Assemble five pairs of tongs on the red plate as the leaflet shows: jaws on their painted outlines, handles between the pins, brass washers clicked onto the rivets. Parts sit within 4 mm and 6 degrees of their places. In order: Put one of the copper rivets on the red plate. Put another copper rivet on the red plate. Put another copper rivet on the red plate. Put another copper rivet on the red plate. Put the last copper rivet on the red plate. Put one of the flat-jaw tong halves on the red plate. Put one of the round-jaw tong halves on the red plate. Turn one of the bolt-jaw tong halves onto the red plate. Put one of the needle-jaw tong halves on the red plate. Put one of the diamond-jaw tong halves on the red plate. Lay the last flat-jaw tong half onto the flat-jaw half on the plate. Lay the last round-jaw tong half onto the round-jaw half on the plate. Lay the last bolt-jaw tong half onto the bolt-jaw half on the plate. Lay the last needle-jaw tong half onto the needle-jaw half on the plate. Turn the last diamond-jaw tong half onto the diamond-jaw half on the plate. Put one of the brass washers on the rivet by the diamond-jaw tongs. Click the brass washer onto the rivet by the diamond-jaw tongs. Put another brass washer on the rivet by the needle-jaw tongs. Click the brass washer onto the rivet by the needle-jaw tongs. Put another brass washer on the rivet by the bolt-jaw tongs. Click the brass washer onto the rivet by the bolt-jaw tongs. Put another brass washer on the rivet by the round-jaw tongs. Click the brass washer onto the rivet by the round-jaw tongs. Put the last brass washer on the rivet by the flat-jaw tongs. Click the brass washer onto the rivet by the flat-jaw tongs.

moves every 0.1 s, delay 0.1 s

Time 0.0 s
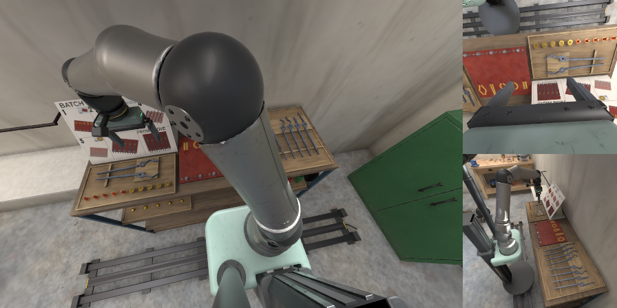C558 R421611329500600500402500482110e494528282

hold
B500505500
B500518500
B500533500
B500545500
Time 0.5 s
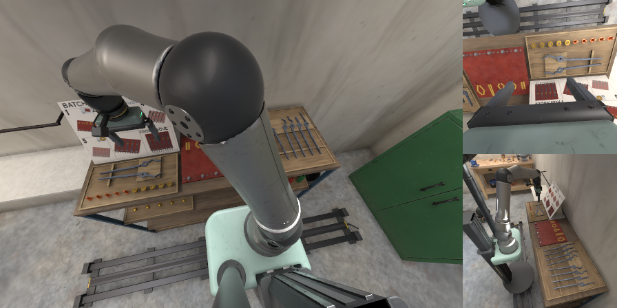C558 R421611329499600500402499482110e496528283

B500550500
B500548500
B500539500
B500524500
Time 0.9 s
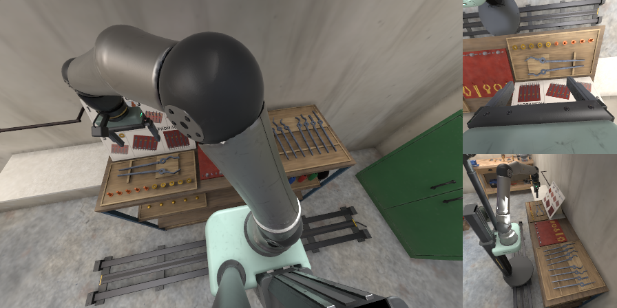C558 R421611329500600500402500482110e495528282

hold
hold
hold
hold
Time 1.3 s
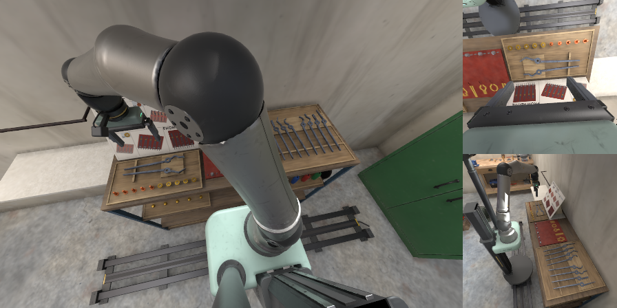C558 R421611329500600500402500482110e494528282

hold
hold
R499505498500500500460
R497512495500500500460
R495523491500500500460
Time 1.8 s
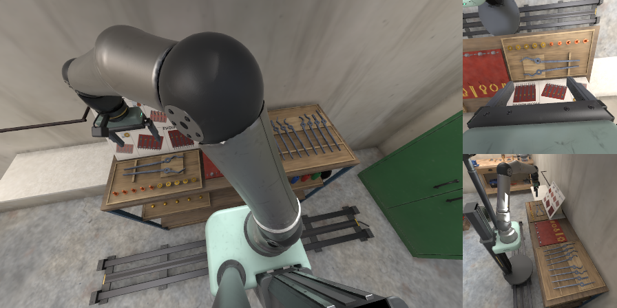C558 R421612329500600500402500482108e494529282

R493533488500500500460
R491540486500500500460
R490543484500500500488
R490544483
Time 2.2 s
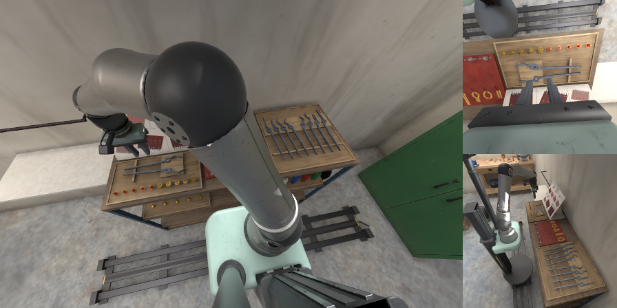C558 R418626324500600500402500482028e489531283

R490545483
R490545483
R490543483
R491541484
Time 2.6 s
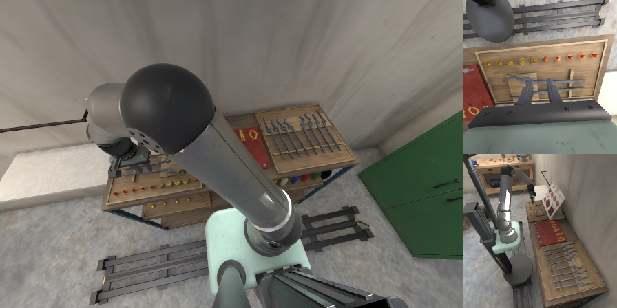C558 R413646316500600500402500482027e480536284

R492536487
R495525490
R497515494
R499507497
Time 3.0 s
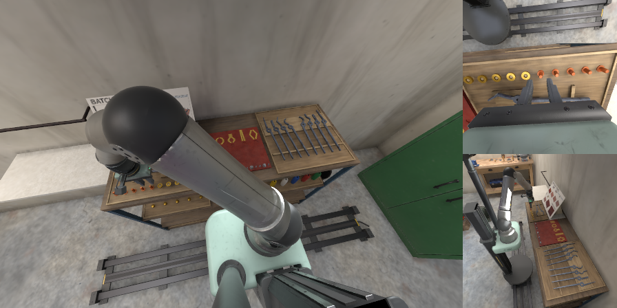C558 R410661310500600500402500482027e472542284

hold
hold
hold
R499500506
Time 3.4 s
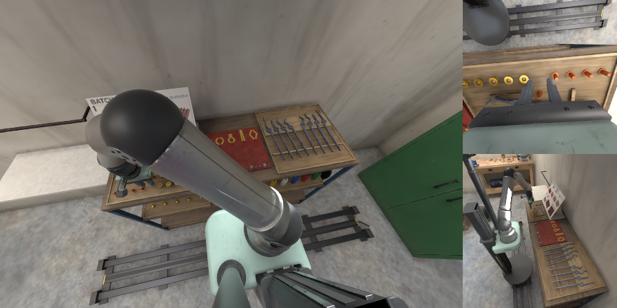C558 R409663310500600500402500482027e471543284

R499500513
R499500523
R498501529
R498506523
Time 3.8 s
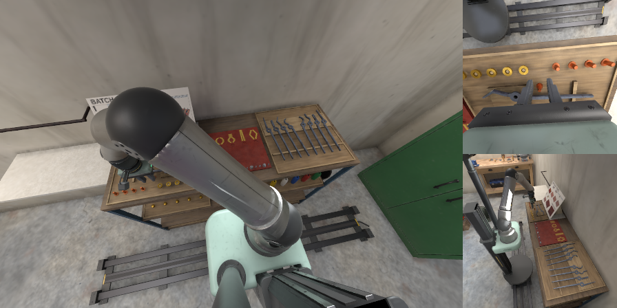C558 R409663319500600500402500482027e470545289

R499510514
R499511506
R500511502
R500507500
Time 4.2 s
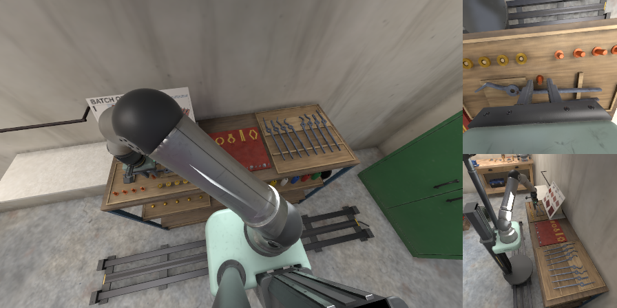C558 R408668323500600500402500482027e468548291

R500504500
hold
hold
R500500500500500500472
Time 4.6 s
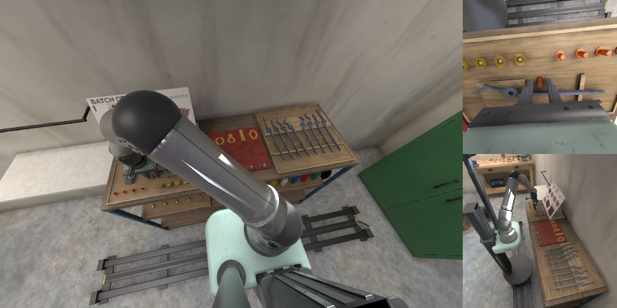C558 R408669323500600500402500482027e467549292

hold
hold
hold
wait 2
R500493500
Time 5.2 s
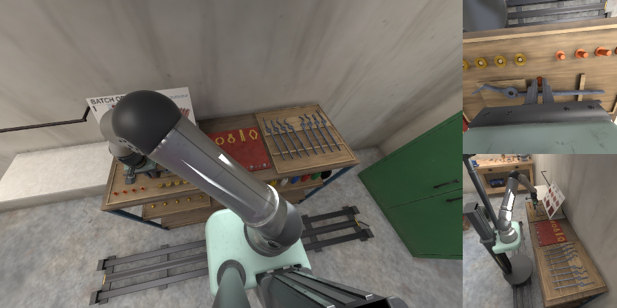C558 R408669323500600500402500482008e467549292

R502485500
R509473503
R518466508
R532473514
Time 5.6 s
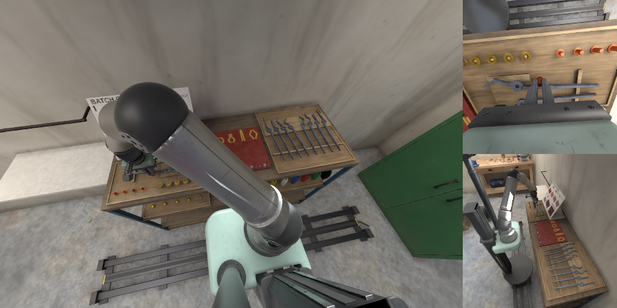C558 R411660324500600500402500482008e471545290

R543485518
R548494520
R549498521
R550500521
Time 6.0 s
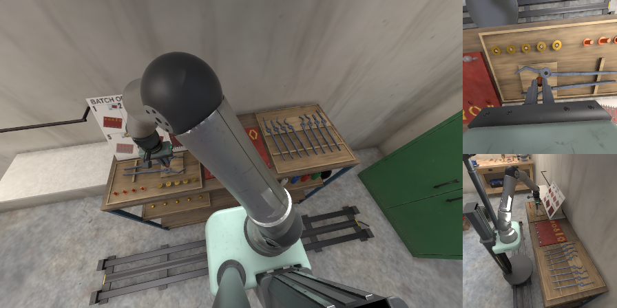C558 R430654332499600500402499482008e484536291

R550500521
R550500521
R550500521
R550500521
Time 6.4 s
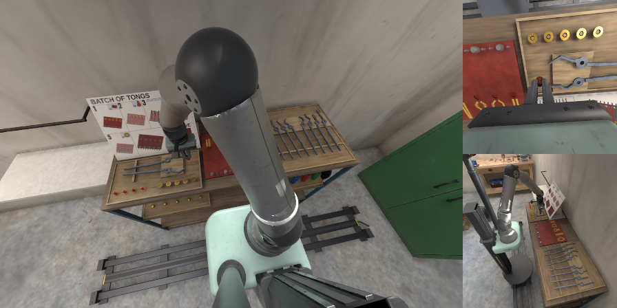C558 R455654342499600500402499482008e497531295

R549500521
R549500521
R549500520
R550500521
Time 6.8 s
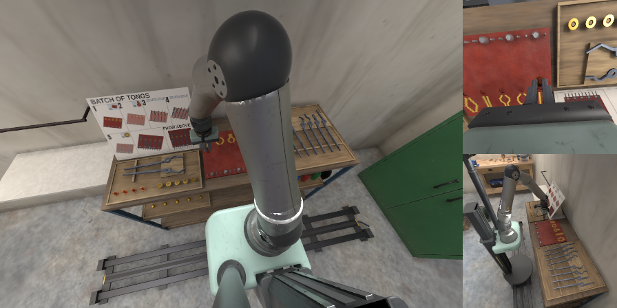C558 R475654350500600500402500482008e504529297

R550500521
R550500521e513500508
R549500521
R549500521
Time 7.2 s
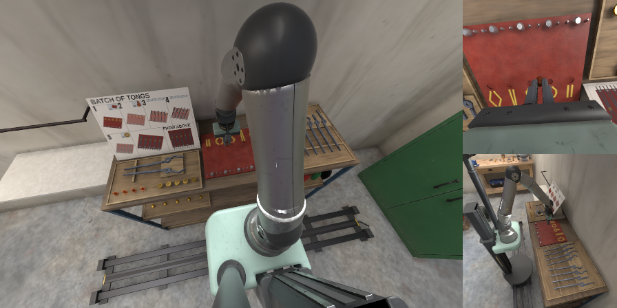C558 R497654359500600500402500482008e512528300

R550500521
R549501521
R548504521
R544511518
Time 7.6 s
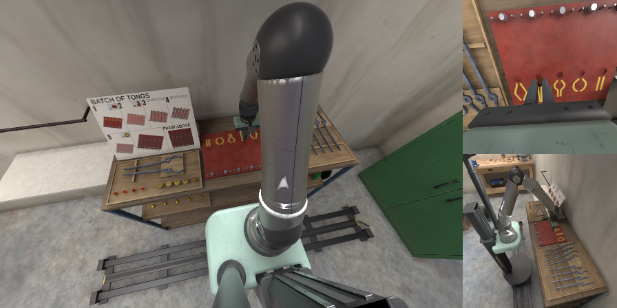C558 R519655369500600500402500482008e519530306

R537517515
R522519509
R509516504
R502508501
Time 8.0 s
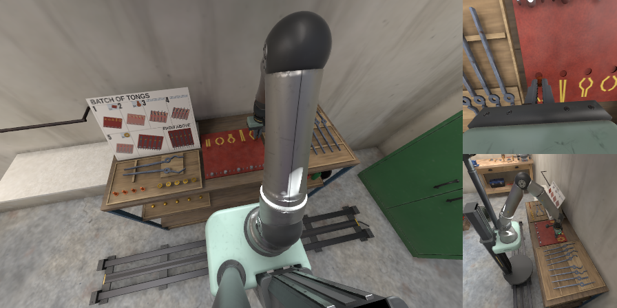C558 R532662374500600500402500482008e524534315

R500502500
hold
hold
R500505501
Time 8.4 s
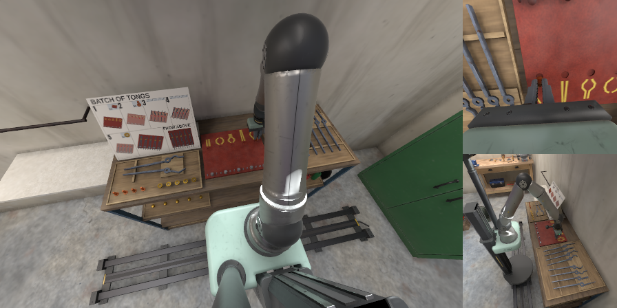C558 R533663374500600500402500482008e524535317

R500510502
R500512501
R500510500
R500508500
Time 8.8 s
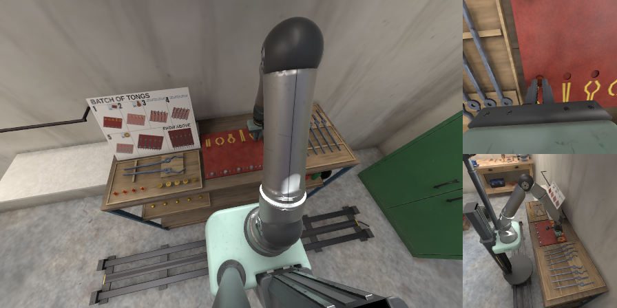C558 R533667374500600500402500482008e524537319

R500506500
hold
R500501500
hold
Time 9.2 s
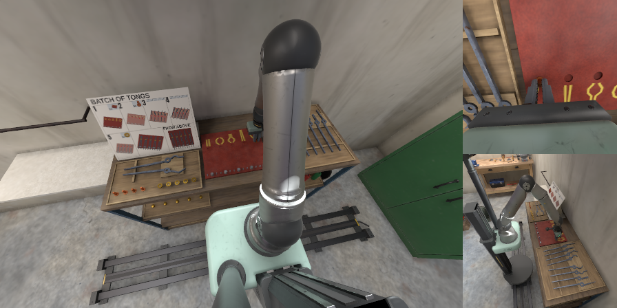C558 R533669374500600500402500482008e524538321

hold
hold
R500500500500500500519
hold
hold
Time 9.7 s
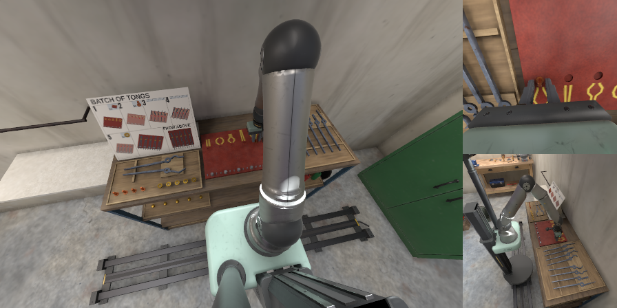C558 R533670374500600500402500482027e524538321

hold
R500496500
R500490500
R495480498
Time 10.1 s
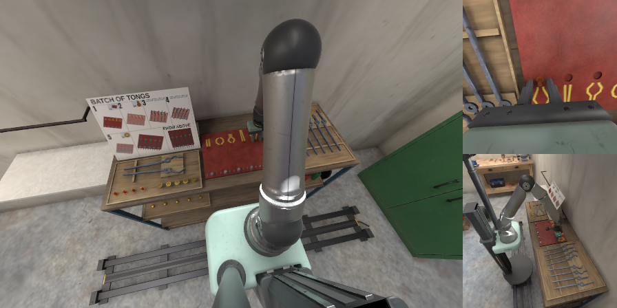C558 R533668374500600500402500482027e524538321

R486470493
R474471487
R462482481
R455492477
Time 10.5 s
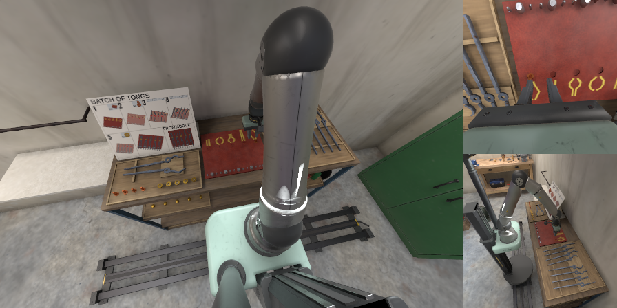C558 R521657369500600500402500482027e520531308

R453497476
R452499476
R452501475
R452500475
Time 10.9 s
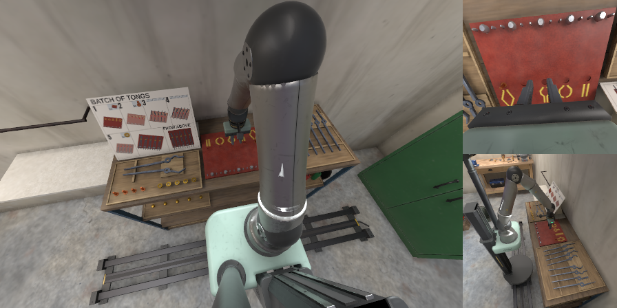C558 R503656360500600500402500482027e515529302

R452500476
R452500476
R452500476
R452500476
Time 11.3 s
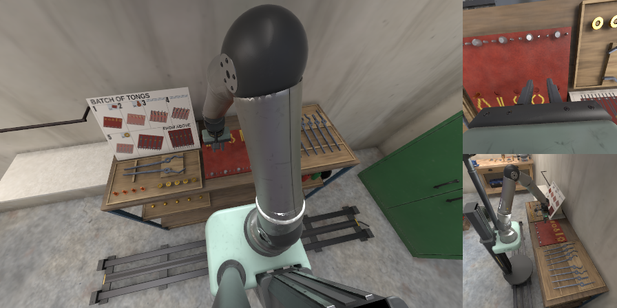C558 R481656349500600500402500482027e508528297

R452500476
R452500476
R452500476
R452500475
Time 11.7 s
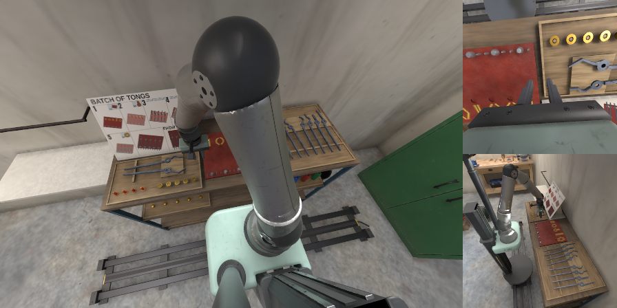C558 R460656338500600500402500482027e500529293

R452500475e476507490
R452500476
R452501476
R452500477
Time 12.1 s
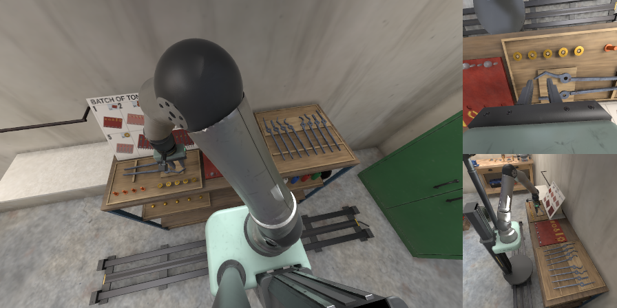C558 R438656327500600500402500482027e490532289

R452500476
R452500475
R452501476
R455505477
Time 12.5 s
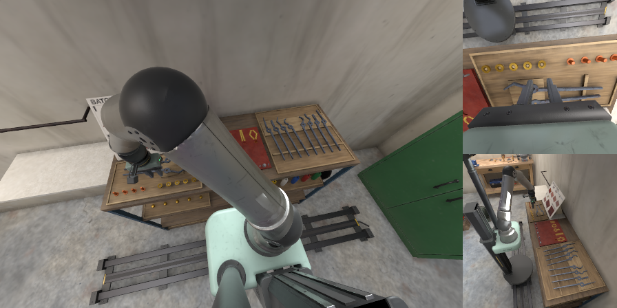C558 R417656317500600500402500482027e479537286

R458510479
R468513484
R483515491
R494511497
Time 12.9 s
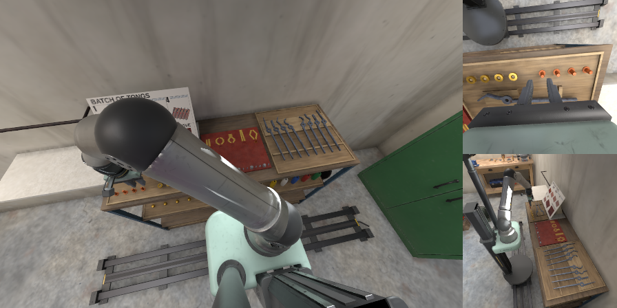C558 R401661309500600500402500482027e468545283

R498505499
hold
hold
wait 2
R501505500
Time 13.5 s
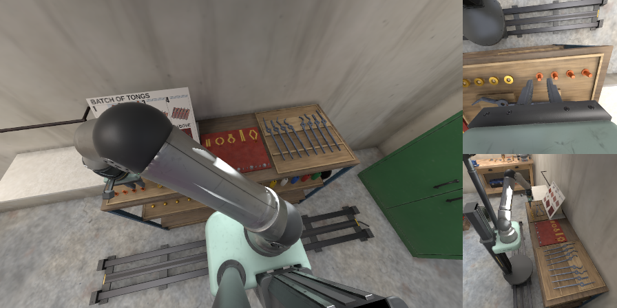C558 R400663308500600500402500482027e466547283

R501511499
R501513499
R500512500
R500509500
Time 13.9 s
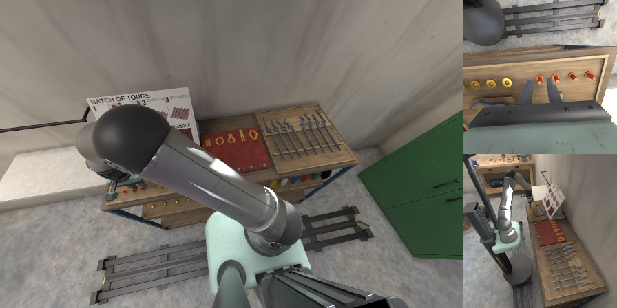C558 R400666308500600500402500482027e464549283

R500505500
hold
hold
R500500500500501500472
